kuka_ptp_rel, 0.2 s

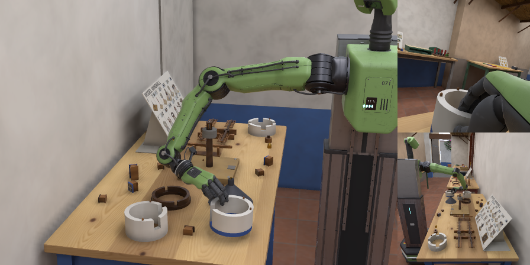R joints -55 82 69 76 64, 243 -451 883, 0 58 -82, 69 59 42, 12, tips 16 36 124, 23 65 125, 6 60 126, -10 43 55. Torso joints 718. Base. Camera 1720 -216 1643, -92 -19 -34, -20 98 0

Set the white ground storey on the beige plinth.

PTP_REL {A1 -0.03, A2 -0.18, A3 0.23, A4 -0.46, A5 -0.15}
GRIP(0.0)
SET_torso({t1 9.7})
